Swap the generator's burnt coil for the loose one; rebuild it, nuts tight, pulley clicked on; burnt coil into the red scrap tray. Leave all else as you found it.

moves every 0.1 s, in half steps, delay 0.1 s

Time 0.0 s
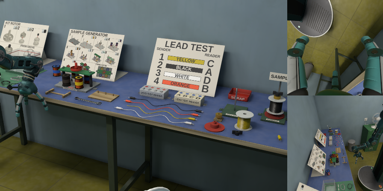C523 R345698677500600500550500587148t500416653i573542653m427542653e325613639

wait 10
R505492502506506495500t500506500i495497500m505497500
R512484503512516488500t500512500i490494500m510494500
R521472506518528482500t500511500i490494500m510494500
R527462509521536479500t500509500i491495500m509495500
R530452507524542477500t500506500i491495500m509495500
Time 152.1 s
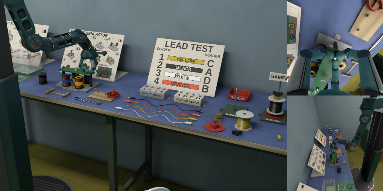C523 R416673746500600500446500416008t500488635i511506636m489506636e354613691

R498494501t500497500i502501500m497502500
R500492500t500496500i503502500m497502500
R502490499t500496500i503502500m496502500
R502488499t500497501i503502501m497502501
R500484500t500498501
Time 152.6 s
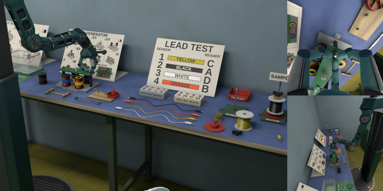C523 R416671746500600500446500416017t500483635i515508636m485509635e354613691

R500482500
R500484500
hold
hold
hold
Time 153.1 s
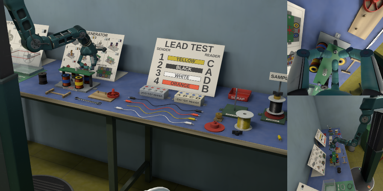C523 R416667746500600500446500416020t500482636i516509636m484509636e354613691

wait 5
R502500499
hold
hold
hold
R513494486500504500500t500495500i504502500m496502500
R529488471500508500500
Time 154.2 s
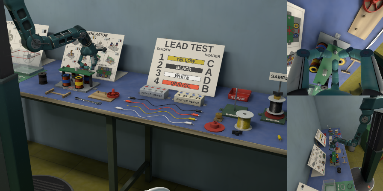C523 R416667746500600500446500416021t500481636i516509637m484509636e355613691

R549494453500510500500
R564506441500512500500
R572516432500514500500
R574518430500516500500
R576518429500516500500
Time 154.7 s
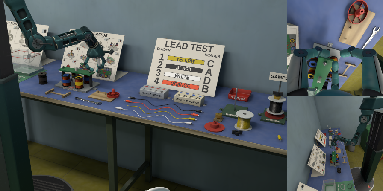C523 R431668732500600500437500422029t500477636i520511637m480511636e362611689

R574518430500514500500
R570522433499514498500
R564528439499514498500
R549536453499512498500
R531538471498508499500
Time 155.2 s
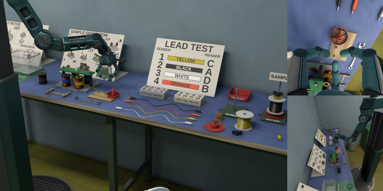C523 R449674715499600501428500431029t500477636i520511637m480511636e374607686

R513534486
R505522496499502498500
R500512500
hold
hold
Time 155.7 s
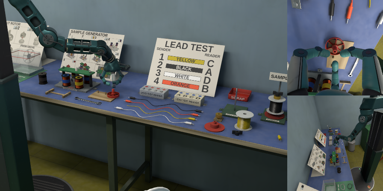C523 R452681712500600500426500433029t500477636i520511637m480511636e376605686

hold
hold
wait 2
R500520500
R500540500
R500546500
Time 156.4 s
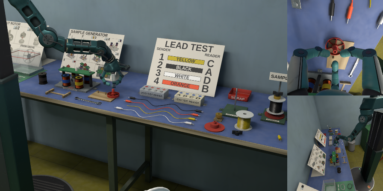C523 R451683712500600500426500433029t500477636i520511637m480511636e378604687

R500538500
R500522500500500500500
hold
hold
Rt500503500i497499500m502499500
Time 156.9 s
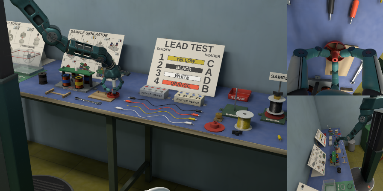C523 R452690712500600500426500433029t500477636i520511637m480511636e381603687

Rt500505500i496497500m504498500
Rt500505500m504498500
Rt500504500i495497500m504498500
Rt500503500i496497500m504498500
Rt500503500i495497500m504498500
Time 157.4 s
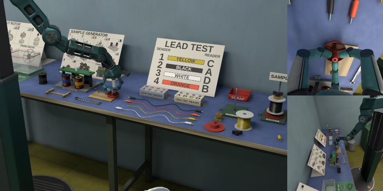C523 R451690712500600500426500433018t500483636i515508637m485509636e381603687

Rt500503500i495497500m504498500
Rt500504500i495497500m504497500
Rt500499500i499499499m501500500
Rt500506495i490494491m510494492
Rt500514489i481489481m519489482
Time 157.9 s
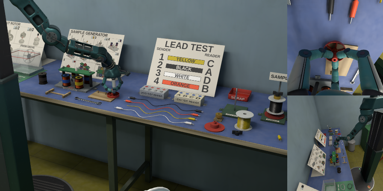C523 R451690712500600500426500433011t500485636i511506637m488507636e381603687

Rt500519485i476486475m523486476
Rt500515489i480488481m520489481
Rt500512491i483490485m517490485
hold
hold
R501476502
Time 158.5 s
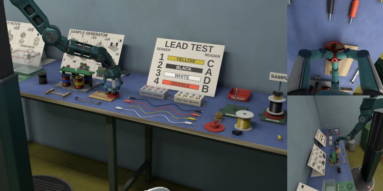C523 R451690712500600500426500433010t500486635i510506636m489507636e381603687

R499448502500498500500
R486428510500494500500
R472422520500488500500t500514490i481489482m519489482
R450428537501482502500t500516488i479488479m521488479
R433440552501480502500t500517487i477486477m523487477
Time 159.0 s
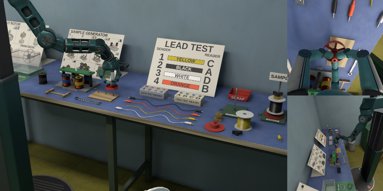C523 R448675715501600500430501429010t500486635i510506636m489507636e371608686

R420454562501478502500
R416462565500478500500
R415468567501480502500
R413470568501480502500
R412472566501480502500
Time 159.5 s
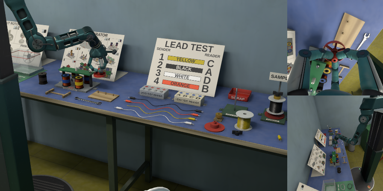C523 R428664731500600500444500417010t500486635i510506636m489507636e357612688

R412474566501480502500
R415474567501480502500
R415474567501478502500
R416478565501480502500
R423486559500482500500
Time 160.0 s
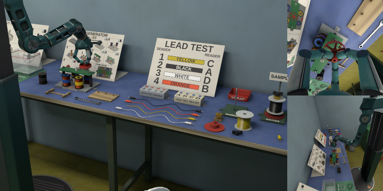C523 R405657748500600500460500408010t500486635i510506636m489507636e350614690

R442504545500486500500t500516488i478487479m522487479
R462520529501490502500t500513491i482489484m518489484
R481528514501494502500i482489483m518489483
R493524504t500512492i483490485m517490485
R500516500
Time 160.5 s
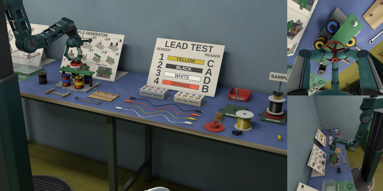C523 R394660757500600499469500405010t500486635i510506636m489507636e347614690

hold
R500500500
hold
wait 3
R501502498
R501504496
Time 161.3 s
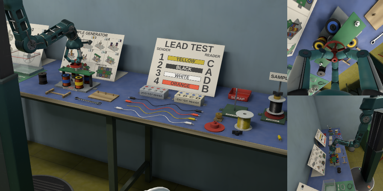C523 R394661757500600500469500405010t500486635i510506636m489507636e347614690

R499506496
R499506498
R500508500
R500510500
R500510500
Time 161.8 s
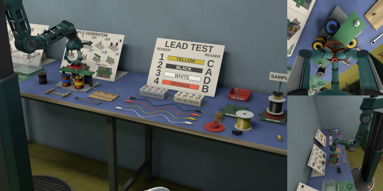C523 R394663756500600500469500405010t500486635i510506636m489507636e347614689

R500508500
hold
R500502500
hold
hold
R500508500m517489484
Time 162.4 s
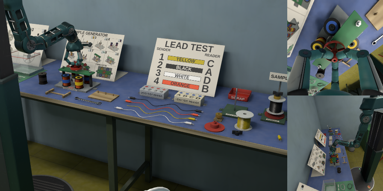C523 R394664756500600500469500405010t500486635i510506636m489507636e347614689

R500518500
R500520500
R499518498
R499524498t500514491i481488483m519488482
R499526498t500515489i479487480m521487479
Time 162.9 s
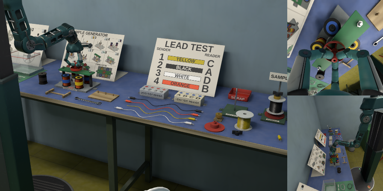C523 R394666757501600501470501405010t500486635i510506636m488507635e347614689

R499528498t500517487i477487477m523487478
R499528498
hold
R499528498
hold
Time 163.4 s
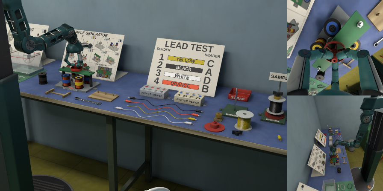C523 R394666757501600501469502405010t500486634i511506635m488507635e347614689

hold
R498512499
R498500499t500513491i481489484m518489485
R500498500t500505497i493496495m507496495
R500498500t500499500i500500499m500500499
Rt500498500i501500500m499500500
Rt500498500i502501500m498501500
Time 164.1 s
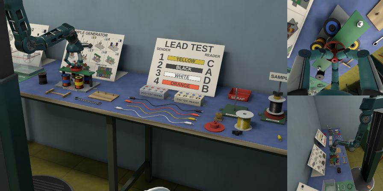C523 R394666757500600500469500405011t500485635i511506636m488507635e347614689

Rt500498499
Rt500495500i506503500m495503500
Rt500495501i506504500
Rm496502501
Rt500499501i503502501m498501501
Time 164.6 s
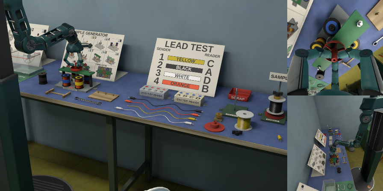C523 R394666757500600500469500405023t500479635i517510636m483510636e347614689

hold
hold
hold
R500470500
R504444499500498500500t500503500i498499500m502499500
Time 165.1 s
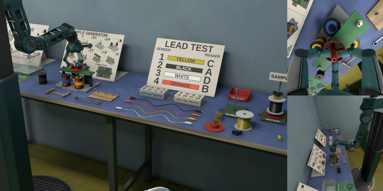C523 R394666756500600500469500405026t500478636i519511636m482510636e347614689

R517442493500484500500t500503499i497498498m503498498
R529462486500468500500t500502500i498499500m502499500
R542484480501458502500t500502499i497498498m503498498
R550502478501454502500t500505497i493496496m507496496
R554516477500452500500t500501500i499499500m501500500
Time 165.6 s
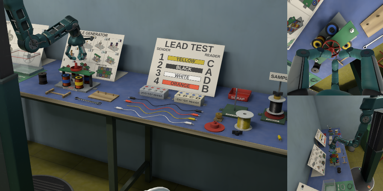C523 R401656753500600500492500400019t500482635i515509635m485509635e353613692

R554522477500450500500t500498502i502501502m497502502
R550526478500450500500
R546528479500452500500
R536536482500454500500
R527542486500458500500
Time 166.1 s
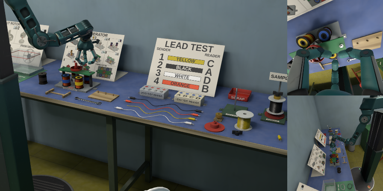C523 R413662748500600500535501406020t500481636i516509636m484509636e365609695

R515542494500472500500
R506536498
R500530500
R500524500499500498500
R500514500
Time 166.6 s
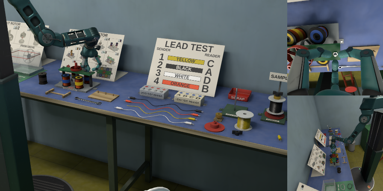C523 R416671746499600500550501413021t500481636i516509636m484510636e369607697

R500506500
hold
hold
R500502500
Rt500503500i498499500m502499500
R500502500t500506500i496498500m504498500
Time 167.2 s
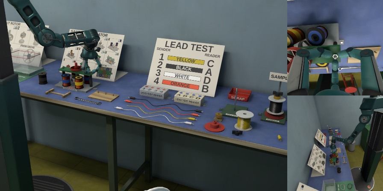C523 R416673746500600500550500413021t500481637i516509636m484510636e369607697

hold
Rt500505500i496498500m504498500
Rt500504500i496498500m504498500
Rt500499499i498499500m504498500
Rt500500499m500500501
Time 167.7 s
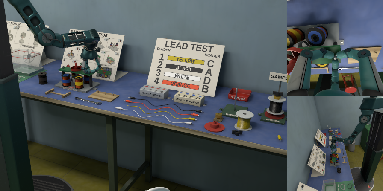C523 R416673746500600500550500413009t500487637i511507637m489507637e369607697

Rt500508494i490494492m509495493
Rt500516489i481489483m517490484
Rt500518486i478487477m521488478
R500502500500504500500i477487477m522487478
R500500500500520500500t500518486m522487477
R500500500500540500500i476486476
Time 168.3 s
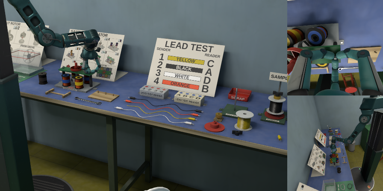C523 R416673746500600500548500412008t500488636i511506636m489506636e368607696

R500502500500550500500t500519485m523487476
R500502500500552500500
R499502498500554500500
R499502498500550500500
R500502500500532500500
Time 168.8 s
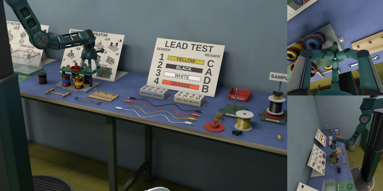C523 R416673746500600500506500400008t500488636i511506636m489506636e361610693

R500502500500514500500
hold
hold
R499498498t500514490i481489482m519489483
Rt500505497i492496495m507496495
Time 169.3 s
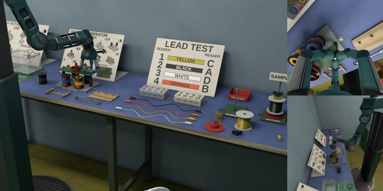C523 R416673746500600500497500400008t500488636i511506637m489506636e360611693

R499494498t500499500i501500500m499500500
R499492498t500498500
R500492500t500498500i502501500m498501500
R500492500t500497500i503502500m497502500
R501488502t500495500i505503500m495503500
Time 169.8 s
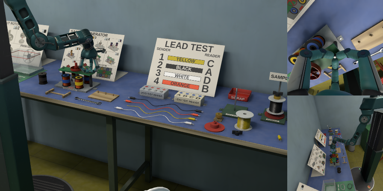C523 R416672746500600500496500400011t500486636i512507637m488507636e360611692

R500486500
R500482500t500497500
R500482500
R500488500
hold
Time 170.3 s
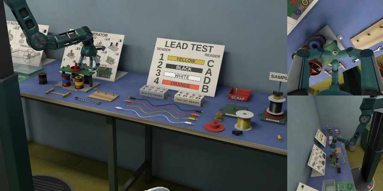C523 R416668746500600500496500400021t500481636i516509637m484509636e360611692

hold
hold
hold
R500508500
R500518500
R500522500
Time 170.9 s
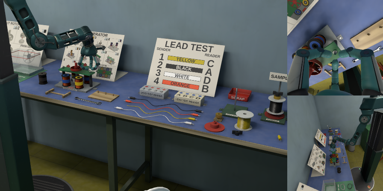C523 R416669746499600500496500400021t500481636i516510637m484509636e360611693

R500520500
R500516500
R500514500
R500508500
hold
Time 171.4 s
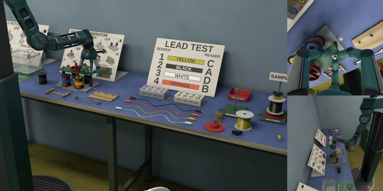C523 R416673746500600500496500400021t500481636i516510637m484509636e360611693

hold
Rt500506500i495497500m504498500
hold
Rt500505500m504498500
Rt500504500i495497500m504498500
Rt500499500i495497500m504498500
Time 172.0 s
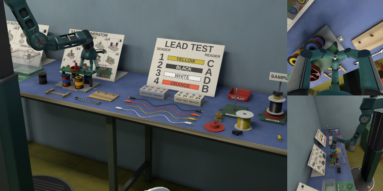C523 R416673746500600500496500400010t500487637i512507637m488507636e360611693

Ri500500499m504498500
Rt500504497i494497495m505497496
Rt500513491i485491486m514492487
Rt500516489i481489483m517490484
Rt500514490
R500500500500510500500t500516488i480488481m519489482
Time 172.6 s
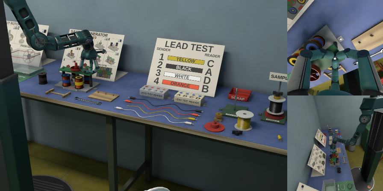C523 R416673746500600500496500400008t500487636i511506636m490506636e360611693

R500500500500528500500t500518486i478487478m521488479
R500500500500540500500t500519484i476486475m523487476
R500500500500544500500
R500500500500536500500i476485475
R500500500500520500500
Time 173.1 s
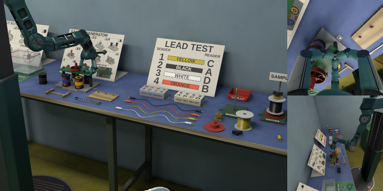C523 R416673746500600500469500405008t500487636i511506637m490506637e357612691

hold
R500502500
hold
R500500500t500510493i486491489m513492489
R500498500t500500501i499500500m501500500
R500496500t500499500i501500500m499500500
R500494500t500498500i502501500m498501500
R500494500t500497500i502501500m498501500
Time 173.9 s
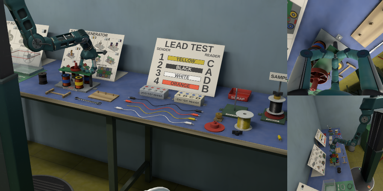C523 R416672746499600500466500406009t500487637i512507637m489506637e356612691

R500494500t500496500i503502500m496502500
R500490500t500496500i504502500m495503500
R500486500i503502499
R500484500m498501500
R500482500
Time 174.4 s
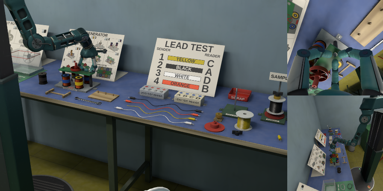C523 R416670746500600500466500406020t500482637i516509637m484509637e356612691

R500484500
hold
hold
hold
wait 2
R488476503500496500500t500495499i504502500m496502499
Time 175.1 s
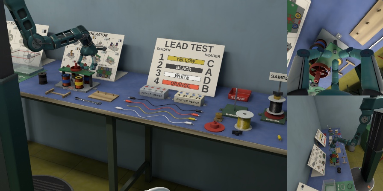C523 R416667746500600500466500406021t500481637i516509636m484509637e356612691

R473452508500490500500t500489499i509505500m491505499
R440448517500484500500t500486502i513508503m487508503
R409462525500480500500t500486508i514508509m486508509
R388482529498478501500t500490508
R382496531498478501500
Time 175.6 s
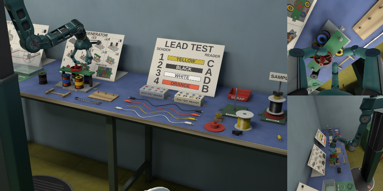C523 R402658750500600500477501403054t500465642i531518642m469518642e349614689

R382506531500478500500
R384510532501478502500
R382512533501478502500
R382512533501478502500
R382512531501478502500
